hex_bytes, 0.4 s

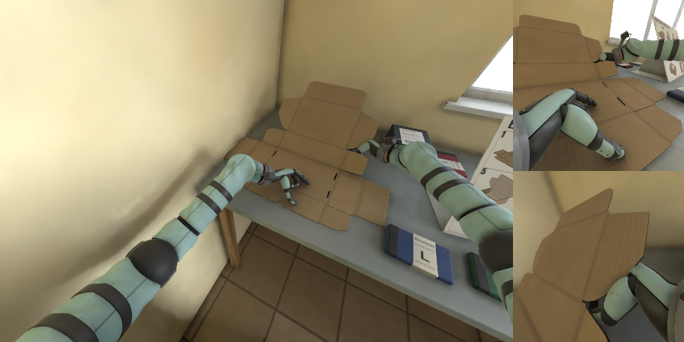R 323 406 529, -85 48 23, 26 0 97, 14, tips 13 20 90, 14 59 91, 5 36 63. L 140 444 354, 63 64 -44, -60 5 -80, 56, tips 17 5 103, 14 -89 104, 5 -37 62. Base. Head -3 30. Camera 455, 1 70 71, 100 -1 0

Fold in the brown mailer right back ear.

8E65C085A9F89276FBCE08107F980580380280E8008008007FF7FE7FE8008008007FB7F17FF807800800800800800800800800800800800
